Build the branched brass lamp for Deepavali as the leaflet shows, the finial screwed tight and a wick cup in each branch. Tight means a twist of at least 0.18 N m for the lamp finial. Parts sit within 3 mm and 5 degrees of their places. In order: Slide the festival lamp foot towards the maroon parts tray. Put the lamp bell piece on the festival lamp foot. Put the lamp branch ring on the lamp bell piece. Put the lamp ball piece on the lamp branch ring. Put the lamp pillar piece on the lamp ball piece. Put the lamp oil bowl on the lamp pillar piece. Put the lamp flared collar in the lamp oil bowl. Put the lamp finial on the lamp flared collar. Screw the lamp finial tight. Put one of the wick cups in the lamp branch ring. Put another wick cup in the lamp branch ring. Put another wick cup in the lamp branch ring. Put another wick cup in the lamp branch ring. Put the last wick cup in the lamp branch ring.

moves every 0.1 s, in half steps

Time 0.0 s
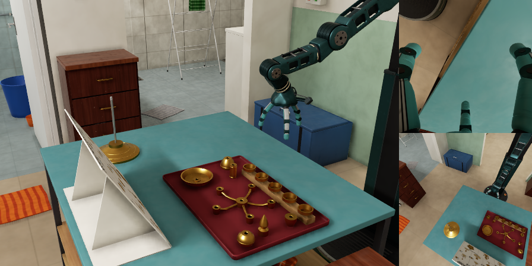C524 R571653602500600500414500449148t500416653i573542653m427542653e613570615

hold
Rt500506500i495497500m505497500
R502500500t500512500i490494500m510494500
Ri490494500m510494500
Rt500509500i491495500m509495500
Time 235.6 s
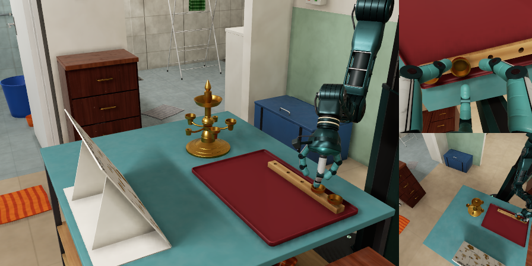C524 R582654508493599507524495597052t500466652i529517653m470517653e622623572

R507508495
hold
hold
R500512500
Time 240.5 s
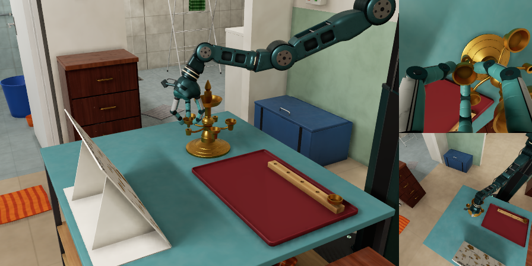C524 R483636583500599511585494552034t500474652i521512651m478513652e564582592

Rm530481481
Rm530481481
Rt500525487m529481480
Rm529481480
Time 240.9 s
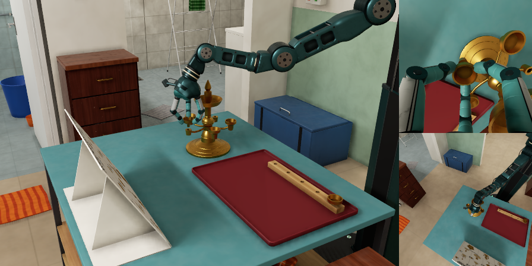C524 R483637584500599511586495551034t500474652i521512651m478513652e564583593

R500498500m529481480
R500502500498498500500m529481481
R500508502492498501500m529481481
R500516502490498501500m529480481
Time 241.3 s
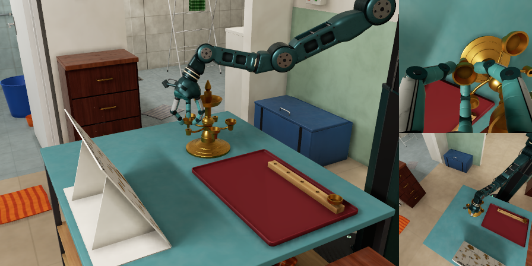C524 R483638584499600508586497551034t500474652i521512651m478513652e564584594

R500520502m529480480
R500522500498500500500m529480480
R500522500m529480480
R502516500m529480480
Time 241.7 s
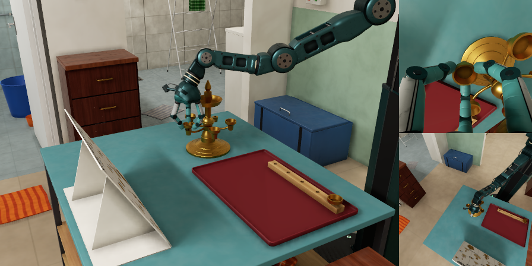C524 R483642584499600506586498552034t500474652i521512651m478513652e565585595

R500508500m529480480
R500502500m529480480
Rm529480480
Rm529480480
Rm529480480
Rm529480480
R502500498m529480480
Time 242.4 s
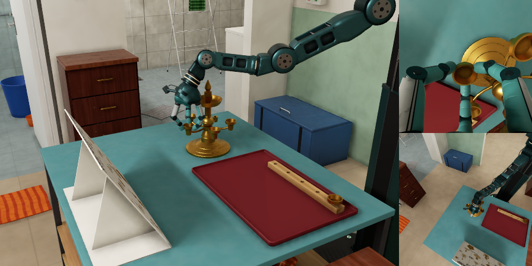C524 R483643584499600506586498552034t500474652i521512651m478513652e565585595

Rm529480480
Rm529480480
Rm529480480
Rm529480480
Rt500519491i478488489m523484487
Rt500507498i492496497m508494497
Rt500499500i501500500m499500500
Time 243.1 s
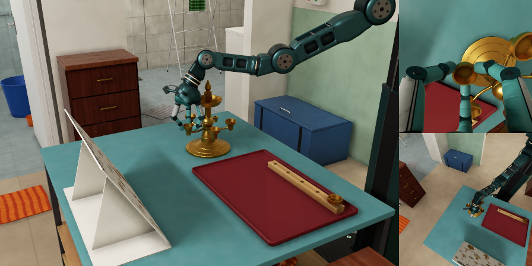C524 R483643584499600506586498552035t500473652i521512652m478513652e565585595

Rt500499500
R500500500t500499500i501501500m499501500
Rt500498500i501501500m499501500
Rt500495500i506503500m495503500
Rt500494500i507504500m494503500
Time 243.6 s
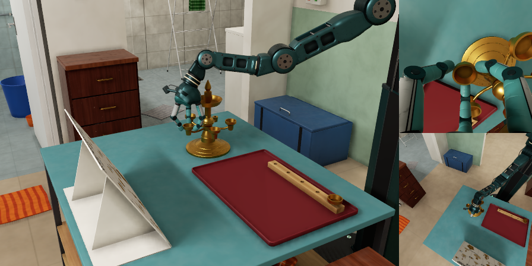C524 R483643584499600506586498552042t500470652i524514652m475515652e565585595

Rt500496500i505503500
Rm498501500
hold
hold
R500474500
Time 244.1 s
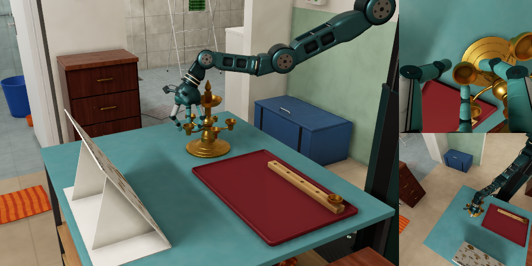C524 R483643584499600506586498552052t500466652i529517652m470517652e565585595

R499450496
R501446478500492500500
R508464454499484496500
R530482429499474494500
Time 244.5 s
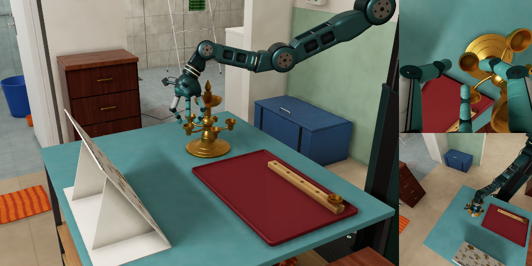C524 R484634580499600506583497556052t500466652i529517652m470517652e564583593

R554494411499468494500
R581508405499466496500
R596512409497466496500
R607518416497466494500
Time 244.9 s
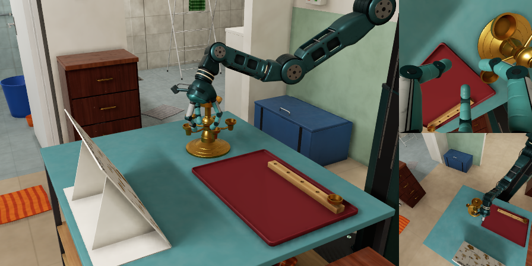C524 R498634561501600505567496574052t500466652i529517652m470517652e572594585

R609518418497466494500
R610520419497466496500
R610520419495468497500
R610520419497468494500
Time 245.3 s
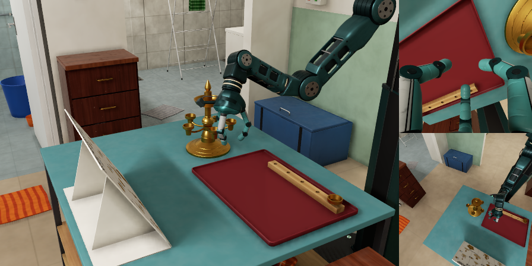C524 R521638544501600503548497588052t500466652i529517652m470517652e585606579

R610520419497468494500
R610520419497468496500
R610520421495468497500
R610518421495468497500
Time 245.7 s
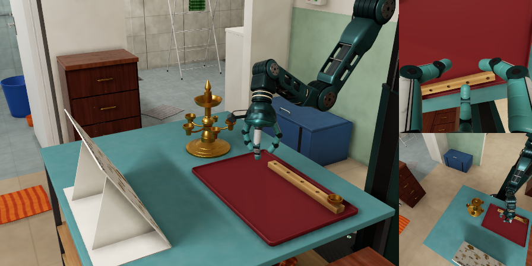C524 R543642527503600502526497596052t500466652i529517652m470517652e597613574

R610518421495466497500
R610520419495466497500
R608520420496468499500
R608522422496468499500
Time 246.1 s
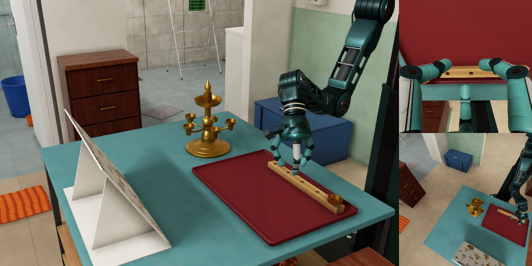C524 R566646511504600500503500600052t500466652i529517652m470517652e607617569

R604522424496470499500
R592526436497474496500
R573526447498478498500
R555528460496484499500
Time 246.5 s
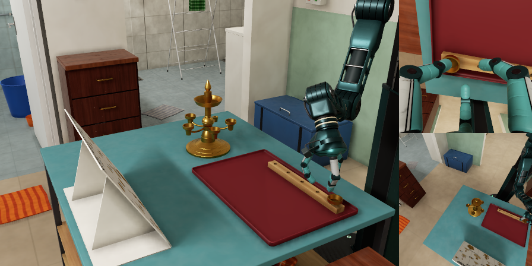C524 R585651497505600500483501599052t500466652i529517652m470517652e615618565

R540528470496488499500
R522518485
hold
hold
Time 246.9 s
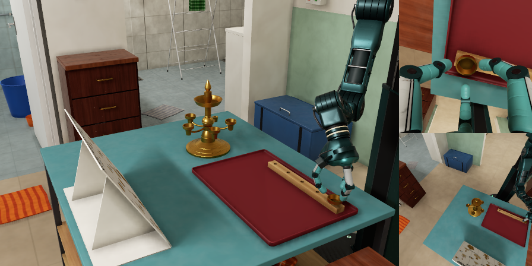C524 R591655493505600498478503598052t500466652i529517652m470517652e617618564

hold
hold
R500516500
R500530500
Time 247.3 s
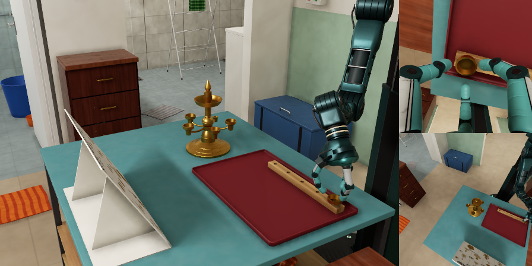C524 R590656493505600498478503598052t500466652i529517652m470517652e617618564

R500534500502498500500
R500528500
R500516500
R500506502
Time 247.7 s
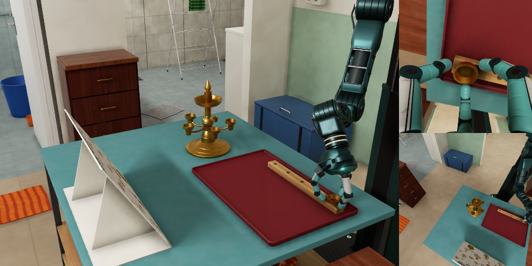C524 R590662493505600499477502597052t500466652i529517652m470517652e618619565

hold
Rt500502500i498499500m502499500
Rt500505500i496498500m504498500
hold
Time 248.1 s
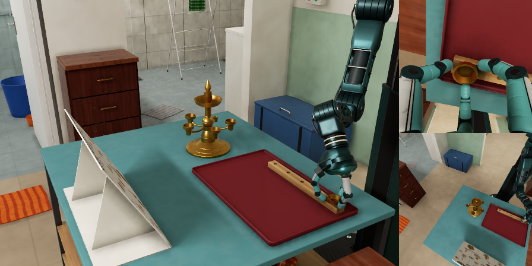C524 R590662493505600499477502597047t500469652i527516652m472516652e618619565

Rt500505500i496498500m504498500
Rt500505500i496498500m504498500
R500500500i496498500m504498500
Rt500499500i496498500m504498500
Rt500501500i499499500m501499500
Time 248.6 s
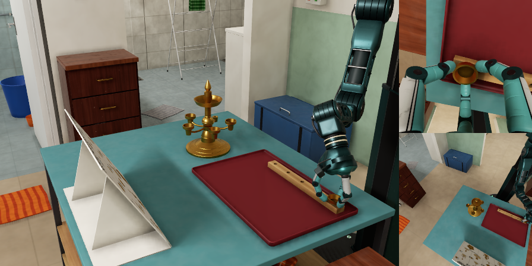C524 R590662493505600499477502597039t500472653i524514653m476514653e618619565

Rt500511496i487493494m513493494
Rt500521491i476486486m524486486
Rt500526487i469482480m531482480
hold
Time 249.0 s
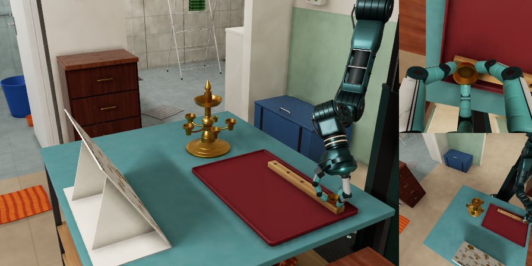C524 R590662493505600499477502597034t500475651i522513652m478513651e618619565

hold
R500476502t500517493i477487488m523487488
R497454505500502500500t500516493i478488488m522488489
R489444520500508500500m522488489
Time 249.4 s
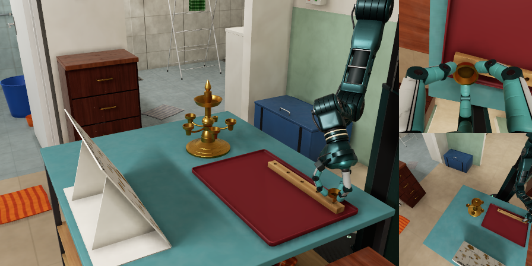C524 R590656494505600499478502598035t500475651i523513652m478513652e617619565

R478450544500514500500m522488489
R464456572500524500500t500519491i475486486m525486486
R453460594502532500500t500521490i472485484m528485484
R445466611502536500500t500524488i469483481m530483481
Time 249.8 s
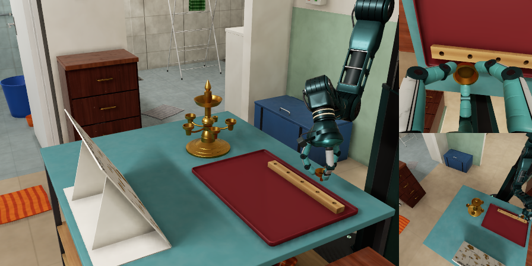C524 R582647509505600498496503600035t500475651i522513652m478513651e616621571

R440468618502538500500i469483481m530484482
R439470620502540500500i469483481m530484482
R439472620502540500500i469483481m530484482
R439474622504540499500t500523489i469484481m531484482
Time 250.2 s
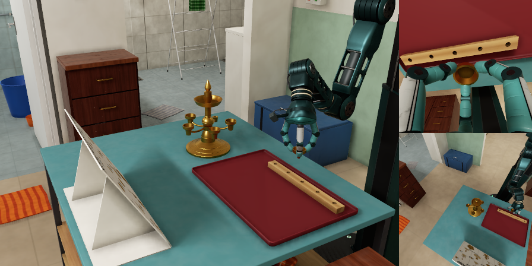C524 R570641534504600496524503597034t500476651i522513652m478513651e615624582

R439474622504540501500i469484481m531484482
R439472622502540502500i469484481m531484482
R439472620502540500500i469484481m531484482
R439472620502540500500i469484481m531484482
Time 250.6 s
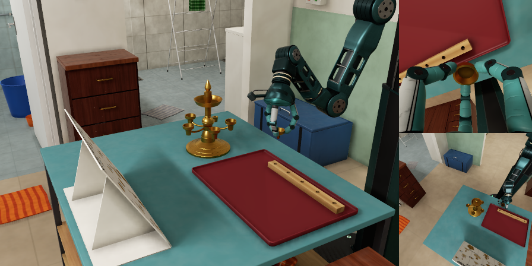C524 R558635559503600496551502586034t500475651i522513652m478513651e611624590

R437474620502540500500i469484481m531484482
R435476621502540500500i469484481m531484482
R435476623502540500500i469484481m531485482
R435480621500542502500i469484481m531485482
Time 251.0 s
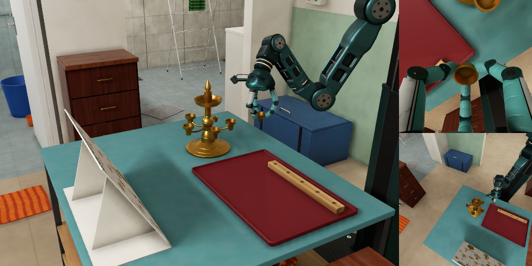C524 R545630584502600495573502568034t500475651i522513652m478513651e603621598

R430482619500542502500i469484481m531485482
R428486618500542502500i469484481m531485482
R424490614500542502500i469484481m531485482
R414500603500542502500i469484481m531485482
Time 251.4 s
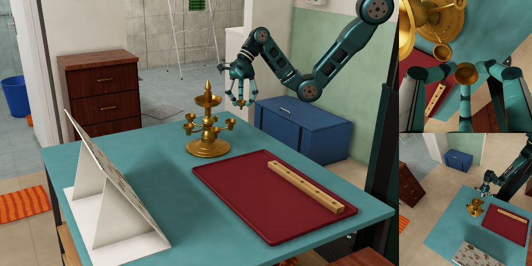C524 R530628607500600494590503543034t500475651i522513652m478513651e595616608

R405510586500542502500i469484481m531485482
R409522554500536500500i469485481m531485482
R420532522502526500500i469485481m531485482
R439538497502518502500i469485481m531485482
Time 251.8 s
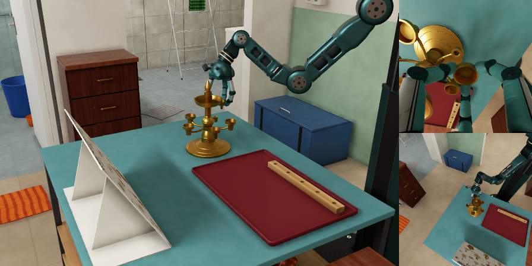C524 R513633618500600493598501522034t500475651i522513652m478513651e586609613

R456536486504512501500i468485481m531486482
R476522489502506502500i468485481m531486482
R489508495i468485481m531486482
Ri468485481m531486482
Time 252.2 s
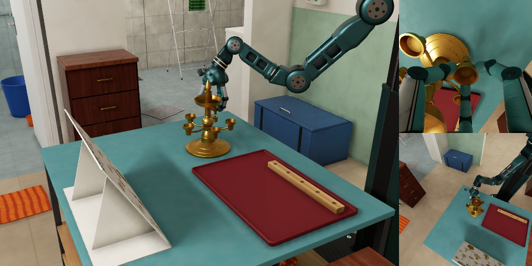C524 R508637616499600494598502518034t500475651i522513652m478513651e584608611

R500500498500500502500i468485481m531486482
Ri468485481m531486482
Ri468485481m532486482
R500500498i468485481m532486482
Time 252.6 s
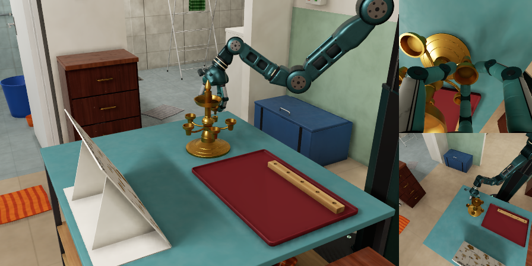C524 R508637616499600495598502517034t500475651i522513652m478513651e585609611

R500508498502500500500i468485481m532486482
R500516498504502497500i468485481m532486482
R500520500i468486481m532486482
R500518500i468486481m532487482
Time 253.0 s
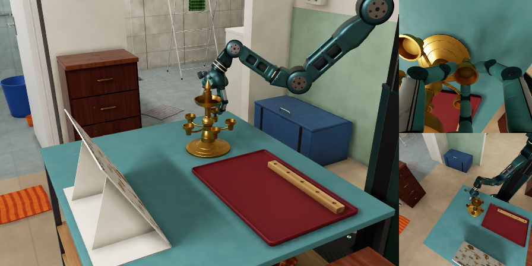C524 R508640616500600496599501517034t500475651i522513652m478513651e585609610

R500518500i468486481m532487482
R500518500i468486481m532487482
R500512500i468486481m532487482
Ri468486481m532487482
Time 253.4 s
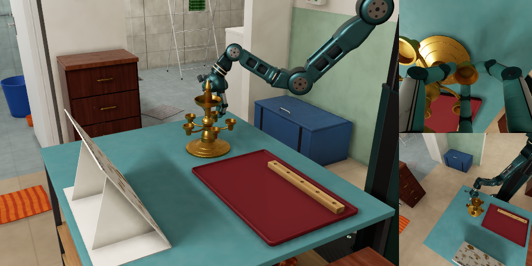C524 R508643616500600496599501517034t500475651i522513652m478513651e586610610

R500500500i468486481m532487482
Ri468486481m532487482
Rt500518492i475489487m525489488
Rt500506498i491496497m509496497
Rt500499500i501500500m499500500
Rt500499500
R500502500t500498500i501501500m499501500
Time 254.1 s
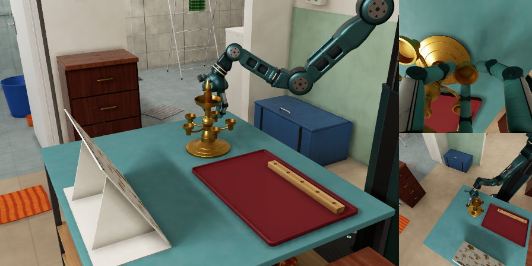C524 R508643616500600496599501517039t500473652i524514652m476514652e586610610

Rt500498500i501501500m499501500
Rt500495500i504503500m496502500
Rt500494500i505503500m495503500
hold
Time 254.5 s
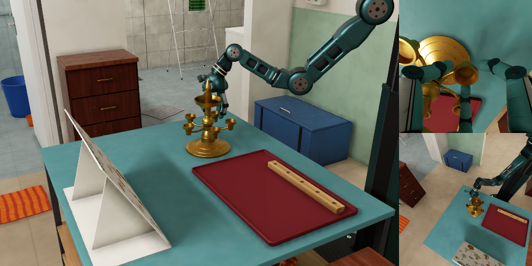C524 R508643616500600496599501517048t500468652i528516652m472516652e586610610

hold
hold
hold
R500474500
R502450502500498500500t500496500i503502500m497502500
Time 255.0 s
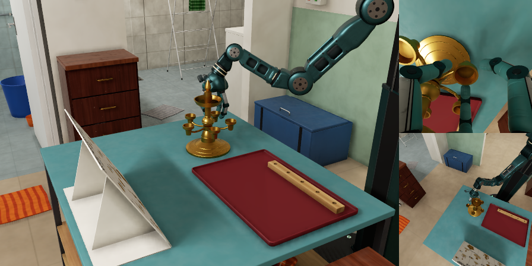C524 R508642616500600496599501517052t500466652i530517652m470517652e586610610

R517444506500494502500t500490500i508505500m492505500
R538456511498490502500t500485500i512507500m488507500
R566468509498480502500t500487500i511507500m489507500
R589478499498470502500
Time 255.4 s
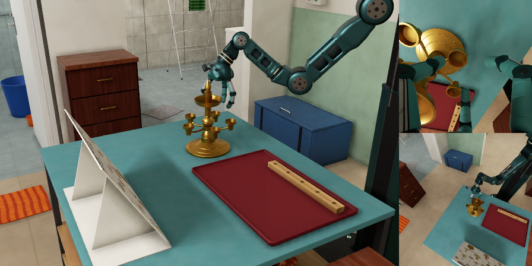C524 R515632617498600495597503524076t500453652i540523652m460523652e588611612

R603494473500462502500
R605508444500458500500
R600520421502456500500
R590526408502456498500
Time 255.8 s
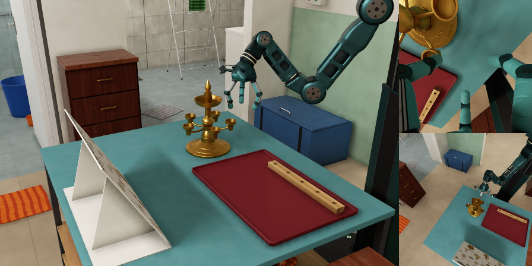C524 R536632608497600496586505550084t500450652i543525652m457525652e601620609

R585530403502456498500
R581532403502456498500
R581532403502456500500
R581532401500456498500
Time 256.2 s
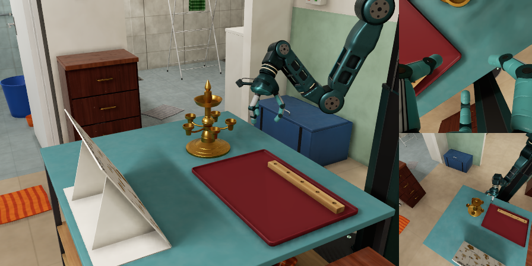C524 R553639588498600497567503574084t500450652i543525652m457525652e615626601

R579532402500456498500
R579532402502456500500
R579532402502456500500
R577532402500456498500
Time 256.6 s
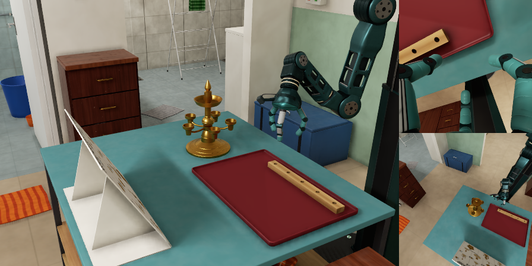C524 R569645568499600499540501592084t500450652i543525652m457525652e627629597

R575534404500458498500
R574536409500460498500
R562536422500466498500
R550534438500474498500
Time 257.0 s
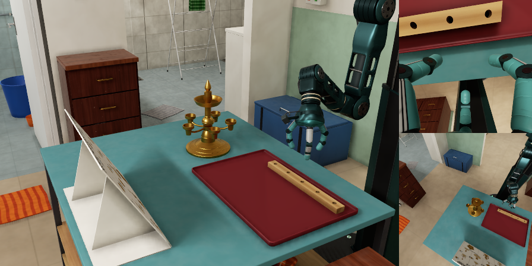C524 R584652550500600500513500599084t500450652i543525652m457525652e634629596

R536534454498480500500
R525532466498486500500
R514522482
hold
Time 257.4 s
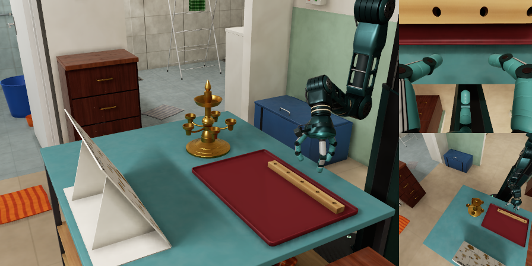C524 R589658542500600500503500600084t500450652i543525652m457525652e636629597

hold
hold
R500518500500498498500
R500536500
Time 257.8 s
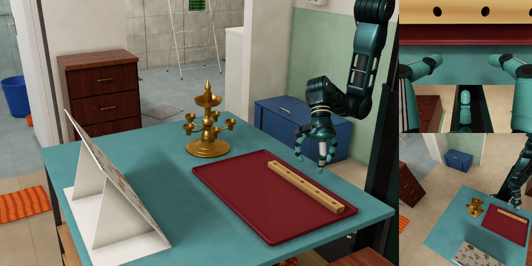C524 R589659542500600500502500600084t500450652i543525652m457525652e636629597

R500544500
R498538500
R492524497
R485510492
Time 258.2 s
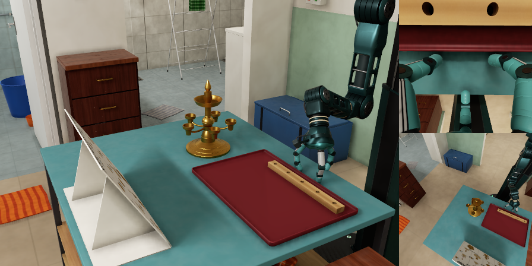C524 R589667542501600500502500600084t500450652i543525652m457525652e638630599

R480502489
R478500487
R469500482
R463500479t500500501i502501501
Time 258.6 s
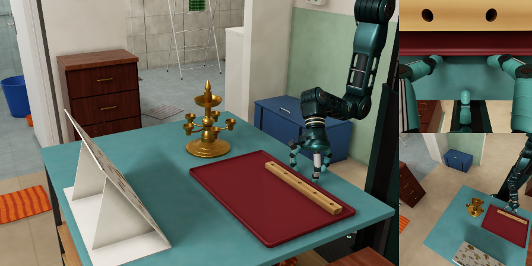C524 R585667540501600500502500600082t500450652i542524652m457525652e634629596

R456500476i503502501
R452500473
R447500471t500499500
R447500471
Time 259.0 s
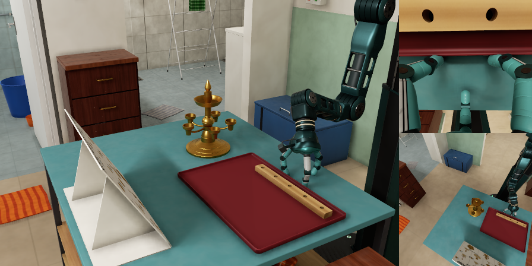C524 R575667535501600500502500600083t500451653i543525653m457525652e626628590

R450500473t500498500
R452500475
R456500476
R467500481t500495500i504502499m498501500
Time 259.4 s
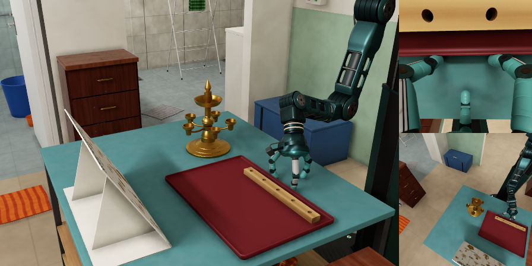C524 R566667529501600500502500600083t500451653i543525653m457525652e618625584

R489500494t500494500i505503499m497502500
R509500505t500493500i506503499
R513500508i503502500
Rt500500499i499500500
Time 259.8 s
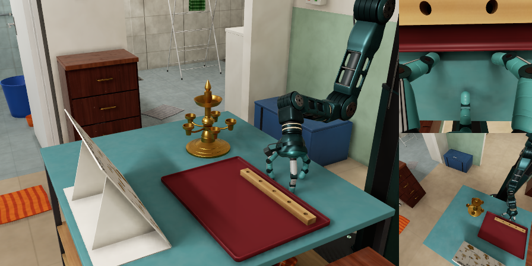C524 R565667529500600500502500600093t500444653i548528652m454526652e618625584

Rt500502500
Rt500503500
R500498500
R500478500
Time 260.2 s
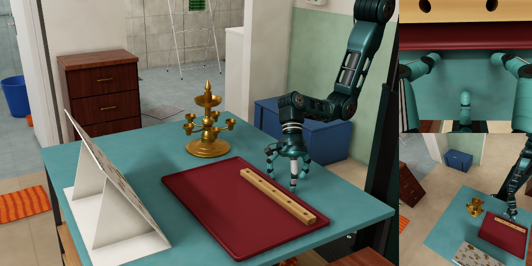C524 R565667529501600500502500600091t500446652i547527652m454527652e618625584

R500454500t500499500m499501500
R500436500
R500430500
R498438500
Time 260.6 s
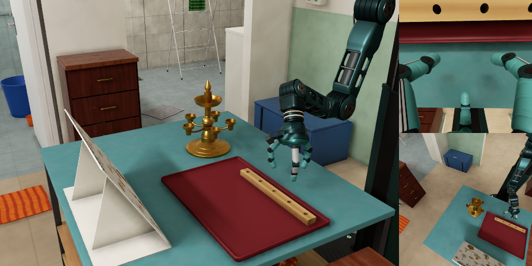C524 R565656529500600499502501600092t500446652i547527652m453527652e615624582

R498456500
R500476500
hold
hold
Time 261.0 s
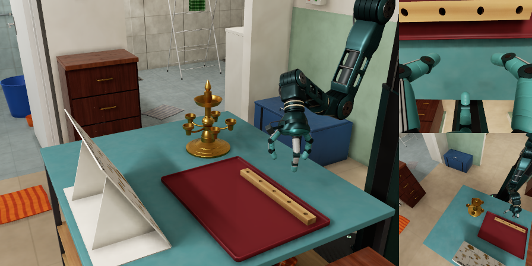C524 R565649529500600500502500600092t500446652i547527652m453527652e613623581

hold
hold
hold
hold
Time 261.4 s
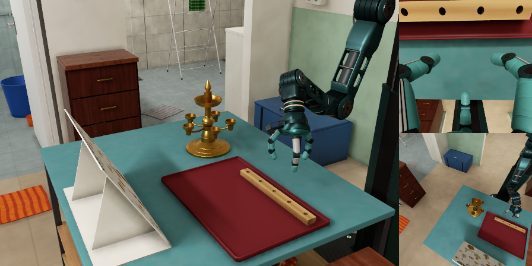C524 R565650529501600500502500600092t500446652i547527652m453527652e613623581

hold
hold
hold
